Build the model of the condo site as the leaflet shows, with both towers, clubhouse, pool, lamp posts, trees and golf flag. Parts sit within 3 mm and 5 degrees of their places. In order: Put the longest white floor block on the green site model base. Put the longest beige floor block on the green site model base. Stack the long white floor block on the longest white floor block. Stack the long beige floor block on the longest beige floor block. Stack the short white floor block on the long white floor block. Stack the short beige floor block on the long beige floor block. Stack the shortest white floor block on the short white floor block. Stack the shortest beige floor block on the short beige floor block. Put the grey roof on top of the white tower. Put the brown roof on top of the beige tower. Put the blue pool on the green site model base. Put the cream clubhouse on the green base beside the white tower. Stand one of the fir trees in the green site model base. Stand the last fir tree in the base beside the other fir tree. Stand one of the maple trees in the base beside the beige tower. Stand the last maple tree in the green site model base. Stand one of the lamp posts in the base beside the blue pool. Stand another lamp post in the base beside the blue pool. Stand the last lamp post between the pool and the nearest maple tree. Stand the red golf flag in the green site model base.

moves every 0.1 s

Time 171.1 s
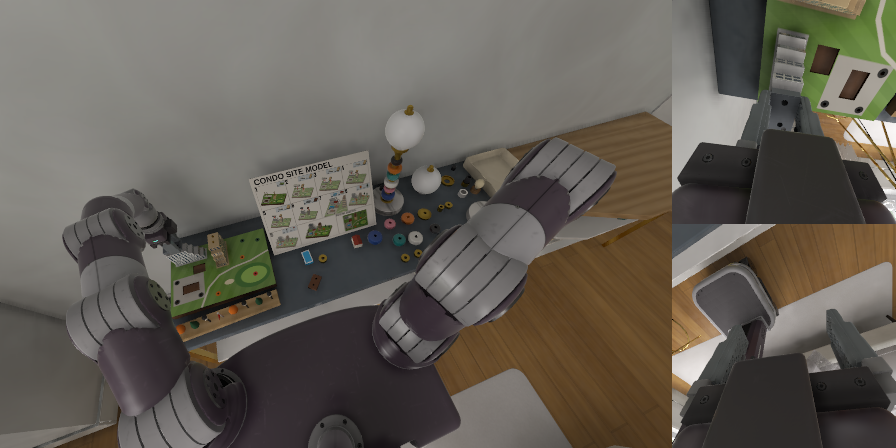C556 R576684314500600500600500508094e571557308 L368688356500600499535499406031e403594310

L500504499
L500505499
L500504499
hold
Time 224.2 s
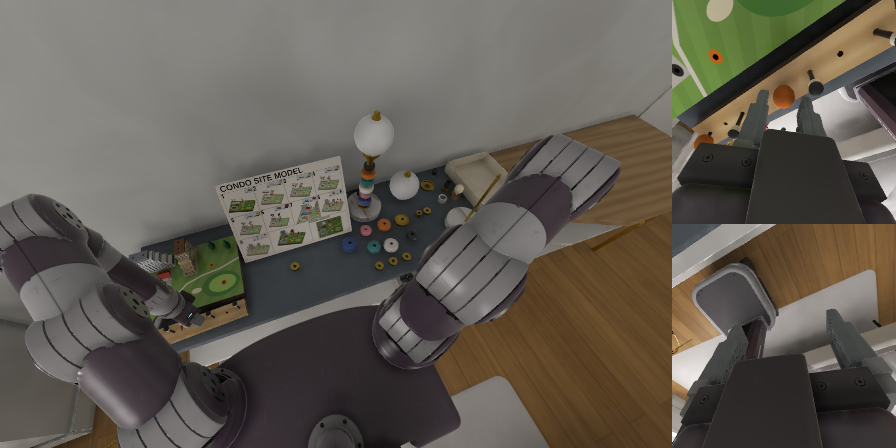C556 R576682314500600500600500508094e570555309 L396700300500600499592500461036e398573299

L500515499
L500509499
L500505499
hold
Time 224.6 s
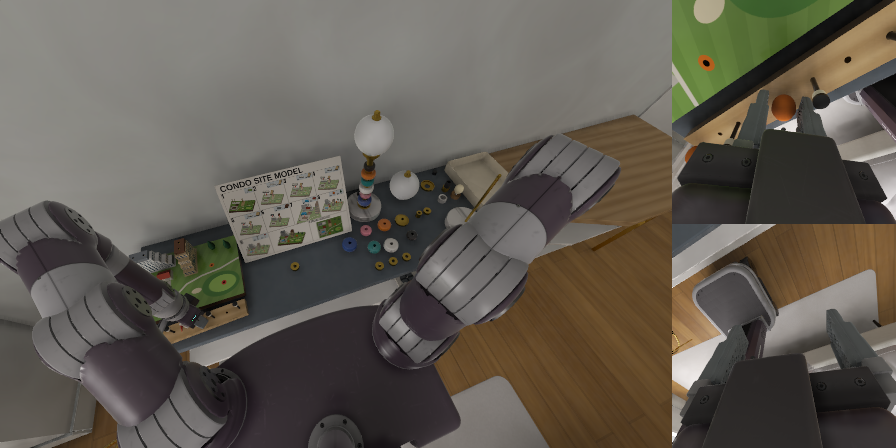C556 R576682314500600500600500508094e570555309 L396705300500600499592500461036e397578301

L501500499
hold
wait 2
L500499500500500500465
hold
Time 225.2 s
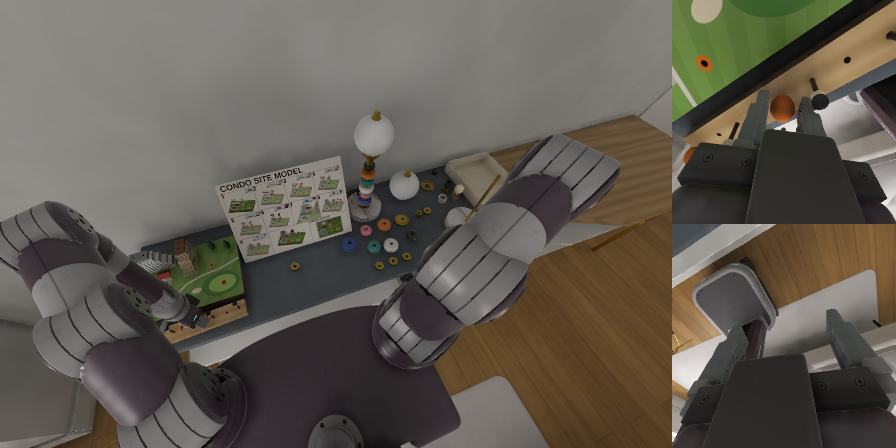C556 R576682314500600500600500508094e570555309 L396705300500600499592500461025e397578301

hold
L500500499
L500498499
L500495499
L500490499
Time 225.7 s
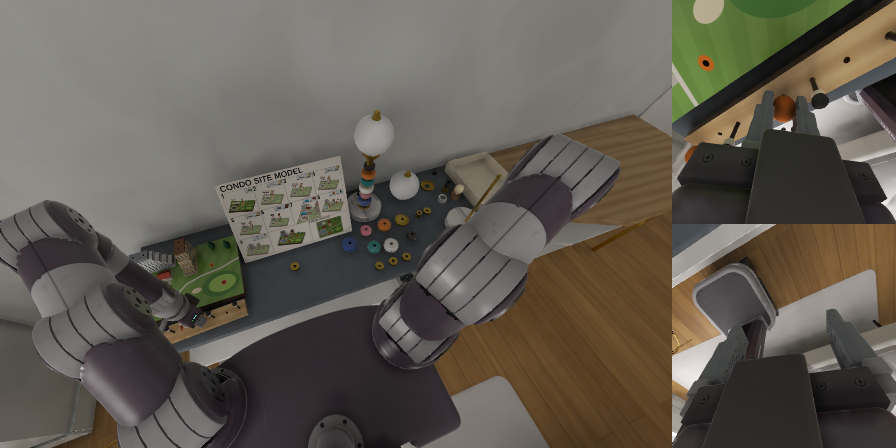C556 R576682314500600500600500508094e570555309 L396704300500600499592500461025e397577300

L500485499
L500477502
L500468506500499499500
L499471521500497499500
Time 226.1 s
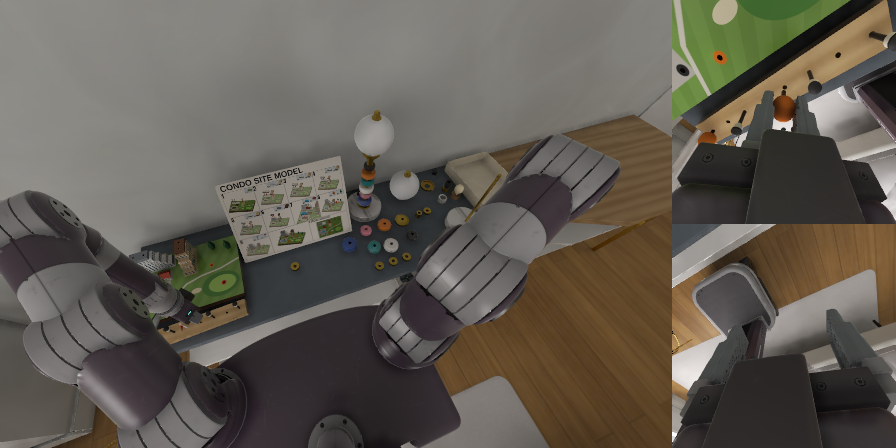C556 R576682314500600500600500508094e570555309 L396694302500600500592500461025e401567298

L496484543500494500500
L494496558500492500500
L494502563501492500500
L495505563501491499500
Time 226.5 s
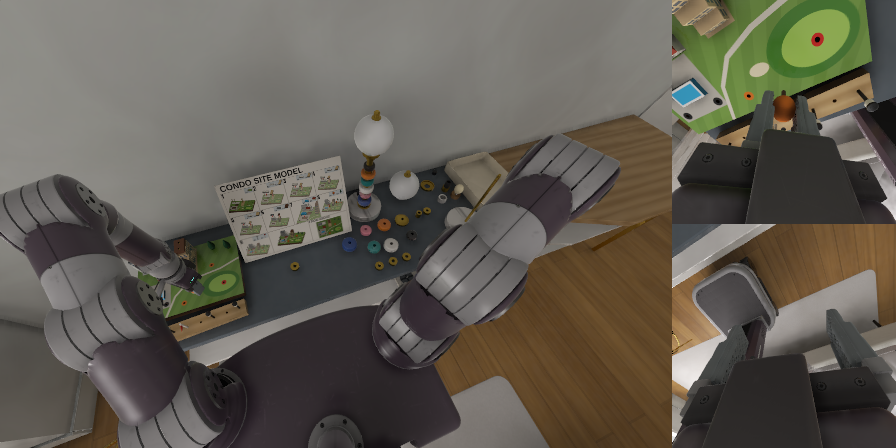C556 R576682314500600500600500508094e570555309 L394691324500600499596500471025e408568305

L495505561501491499500
L496504553502493500500
L497503539502495500500
L498502523501496500500
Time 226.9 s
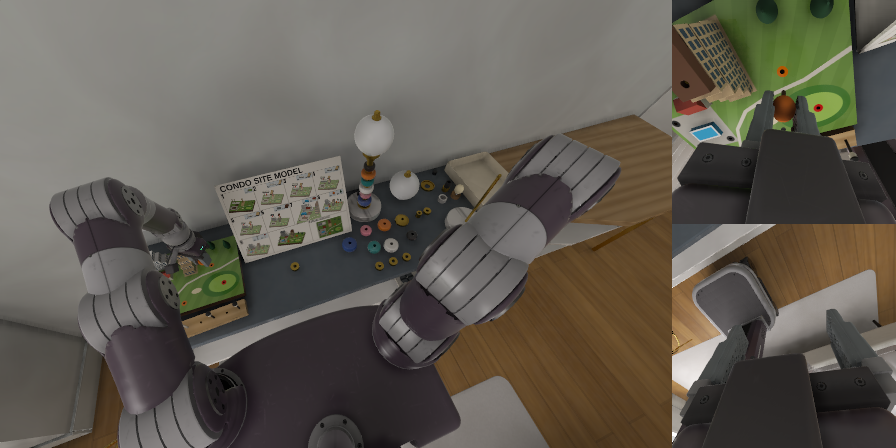C556 R576682314500600500600500508094e570555308 L392693346500600499598500481025e411578312

L499500509
hold
L500499499501500500500
L500500499
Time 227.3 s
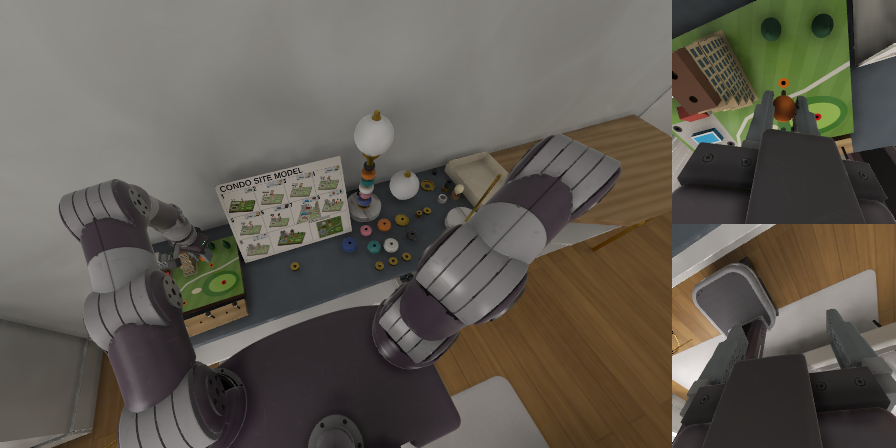C556 R576682314500600500600500508094e570555309 L392693349500600500599500483025e412579313

hold
L499504499
L499512499499500499500
L499516499498500499500
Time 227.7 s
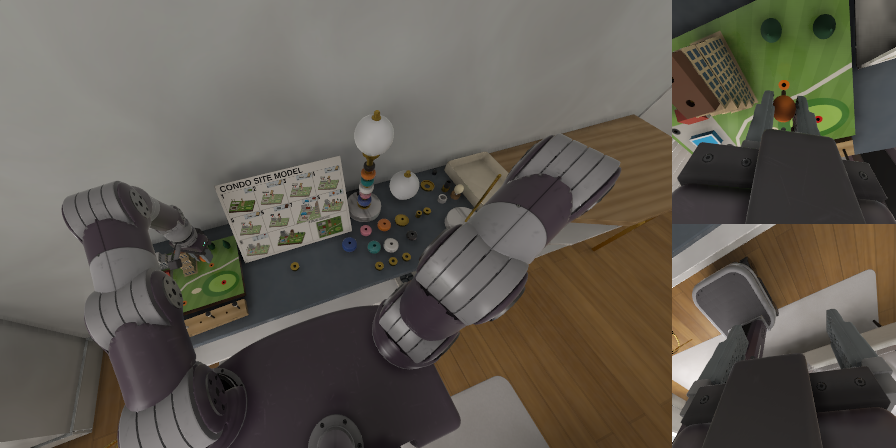C556 R576682314500600500600500508094e570555309 L391696349501600499599499483025e411582314

L500512499
L500507499
L500505499
L500504499
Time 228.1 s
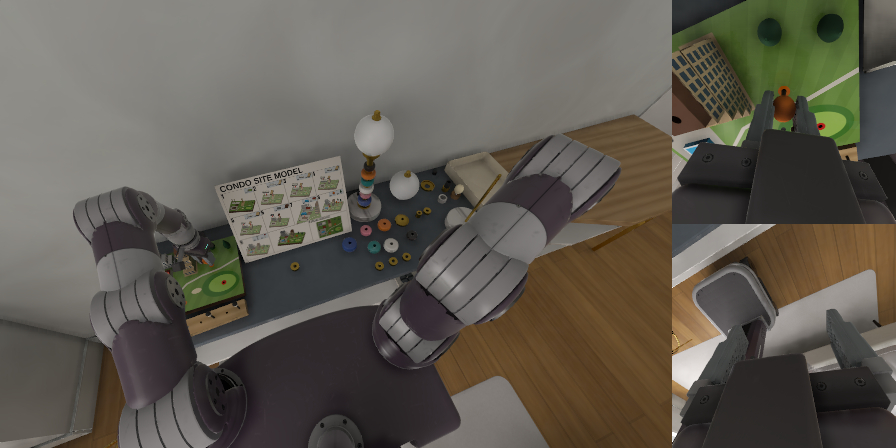C556 R576682314500600500600500508094e570555308 L391700349501600498598499483025e410586315

L500504499
L500503499
hold
hold
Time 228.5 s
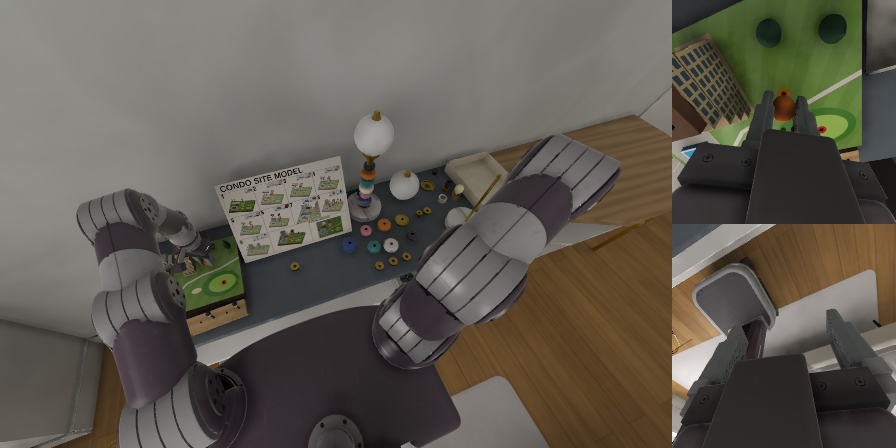C556 R576682314500600500600500508094e570555309 L391702349501600498598499483025e410587315

L500499499
hold
L500502499
L500507499
L500507499
L500503499
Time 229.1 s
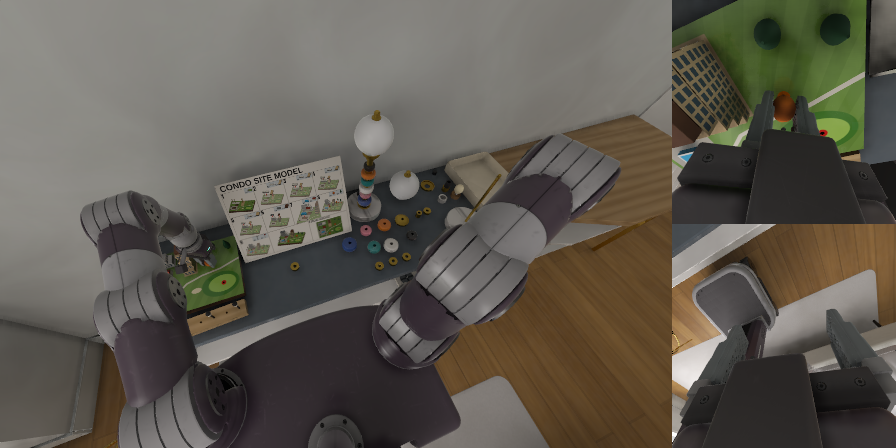C556 R576682314500600500600500508094e570555308 L391704349501600498598499483025e410589316

L500500499500500500510
hold
hold
hold
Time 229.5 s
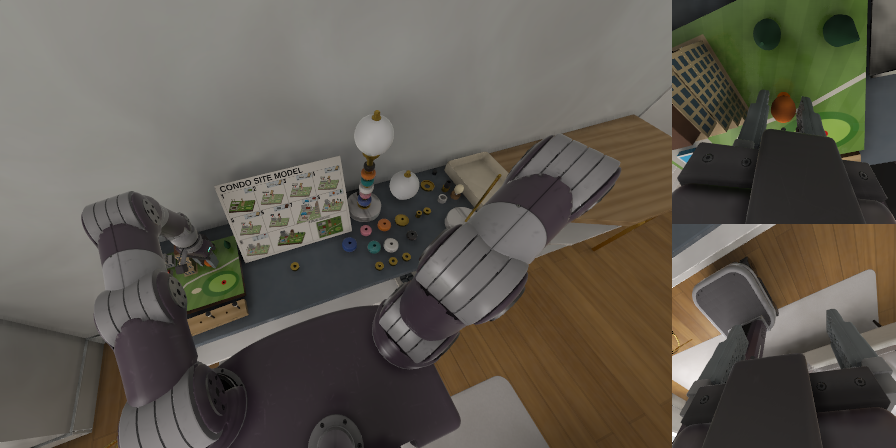C556 R576682314500600500600500508094e570555308 L391704348501600498598499483035e410589316

hold
hold
hold
hold
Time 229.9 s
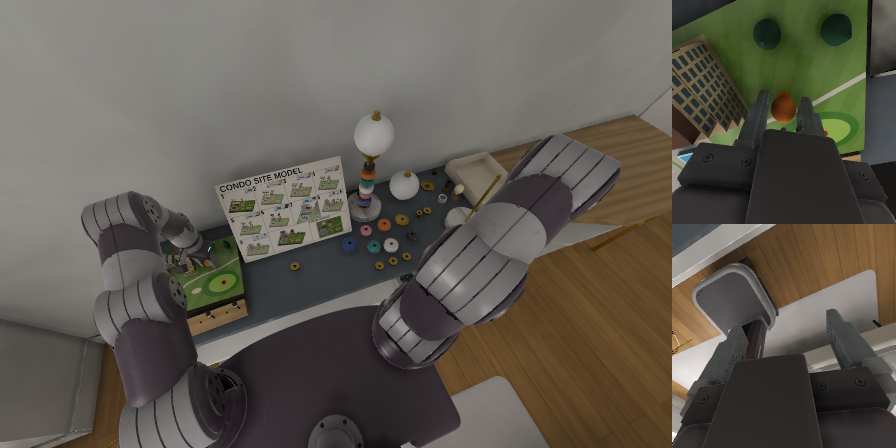C556 R576682314500600500600500508094e570555308 L391704348501600498598499483035e410589316

hold
hold
hold
hold
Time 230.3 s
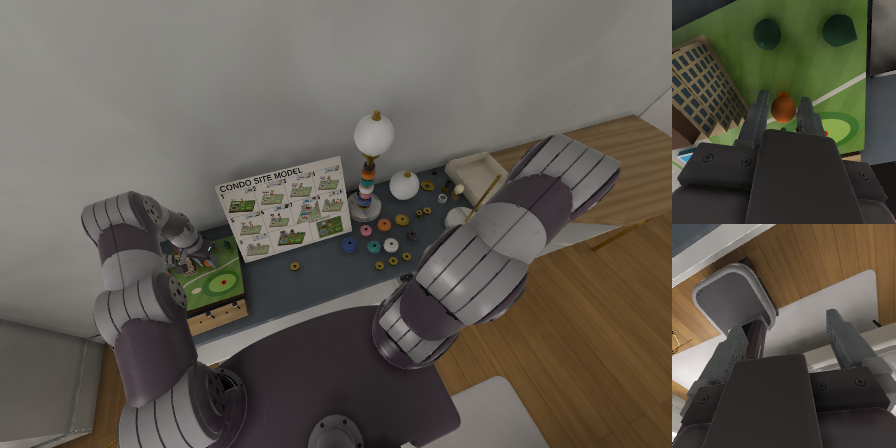C556 R576682314500600500600500508094e570555308 L391704348501600498598499483035e410589316

hold
hold
L500486500
L498474497
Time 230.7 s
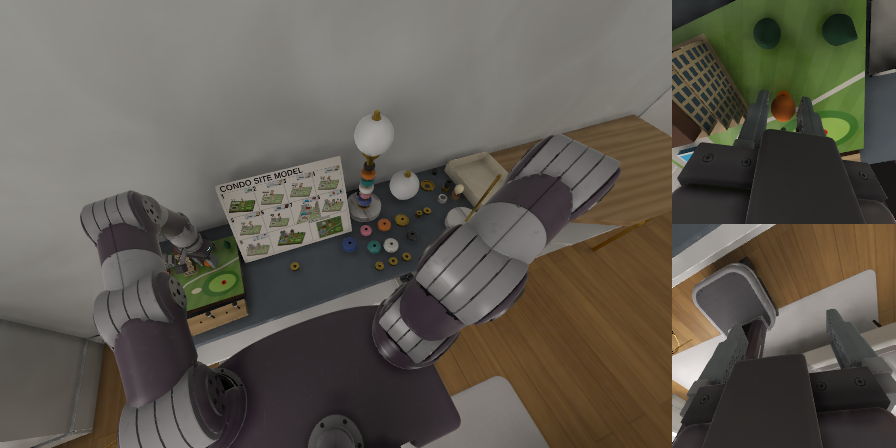C556 R576682314500600500600500508094e570555308 L391702349501600498598499483035e410587315

L490476480
L481485462
L475492450501499500500
L471497445
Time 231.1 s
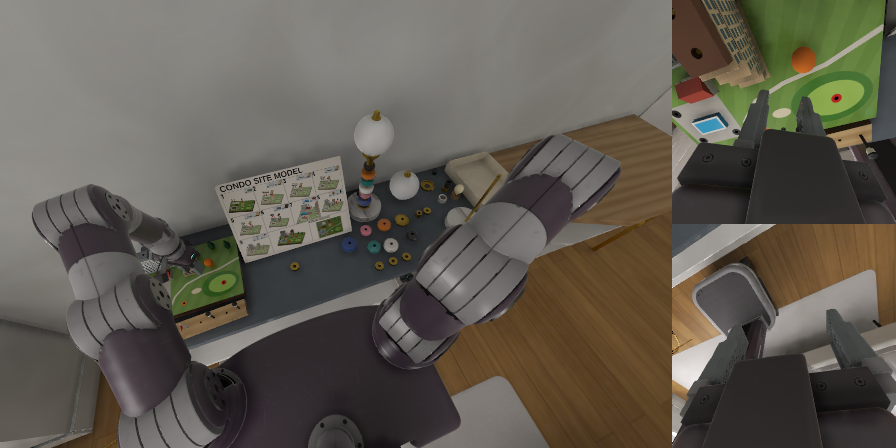C556 R576682314500600500600500508094e570555308 L384695335501600499599499483035e404577308

L470500443500499500500
L471500442
L471500442499499501500
L471500442500499501500
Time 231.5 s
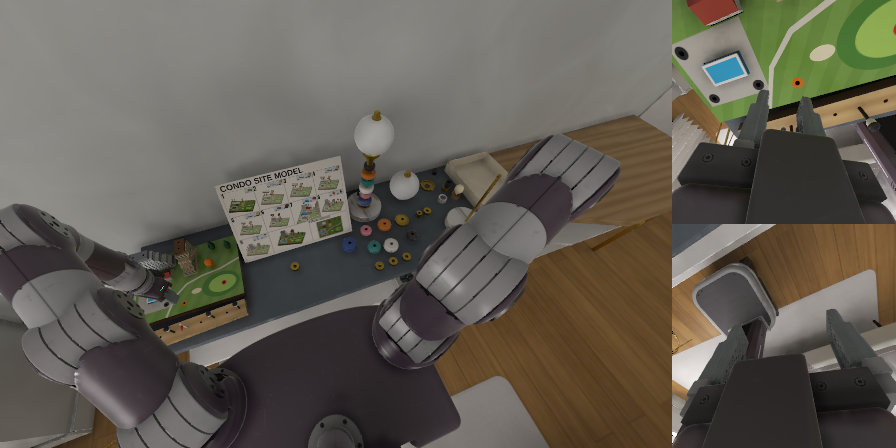C556 R576682314500600500600500508094e571555309 L372695311501600500599499484035e393573294

L471500442500499501500
L472500444
L478500456
L485500470
